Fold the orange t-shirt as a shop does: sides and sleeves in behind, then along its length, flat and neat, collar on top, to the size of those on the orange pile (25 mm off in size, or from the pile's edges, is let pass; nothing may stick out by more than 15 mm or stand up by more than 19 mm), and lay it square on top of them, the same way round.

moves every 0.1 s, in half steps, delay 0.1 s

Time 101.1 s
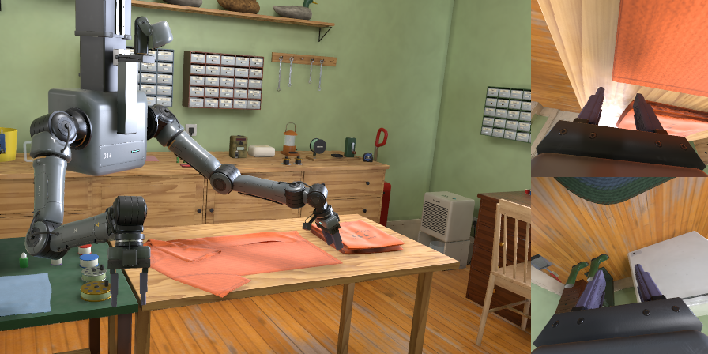C511 R432638534510592462597500524053e360625600 L578657719541590518458501591052e472605742

hold
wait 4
L501500498
hold
hold
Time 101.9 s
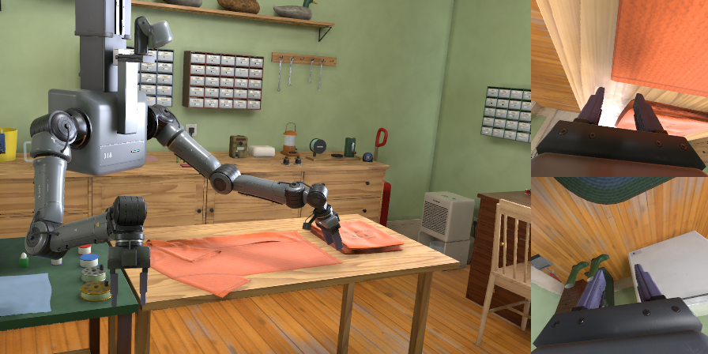C511 R432638534510592462597500524053e360625600 L578657719541589519458500591052e472605742

hold
hold
R506500501497498501500
R518498504495492502500
R533496508492484503500
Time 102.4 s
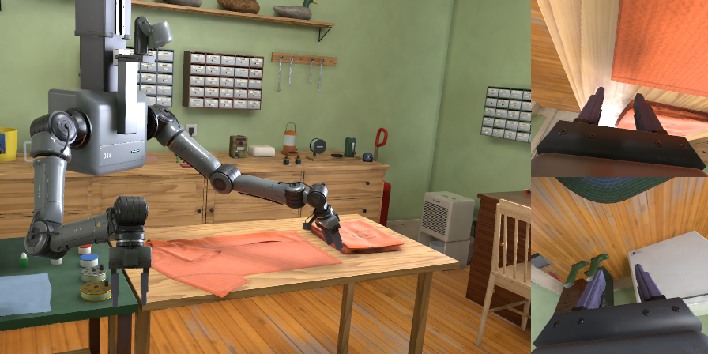C511 R433638535510591461597501526053e360625600 L578657719541589519458500591052e472604742

R552496512487476505500
R569494518482468507500
R586490528479460508500
R607488541474450510500
